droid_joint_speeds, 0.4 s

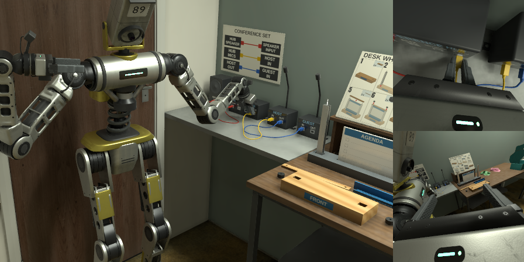R joints 20 47 49 124 -45 91 -15, 266 -278 453, 30 95 -7, 95 -30 4, 110. L joints 6 32 105 84 -8 -81 -12, -25 766 47, -6 54 -84, 99 11 0, 14. Torso joints 462. Base. Camera 1496 -778 737, -74 58 -35, 61 80 3

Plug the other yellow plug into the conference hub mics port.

[0.00, 0.01, -0.01, 0.01, 0.00, -0.01, 0.01, 0.00, -0.02, 0.08, 0.01, -0.15, -0.01, 0.06, 0.02, 1.00, 0.000, 0.000, 0.000, 0.000]
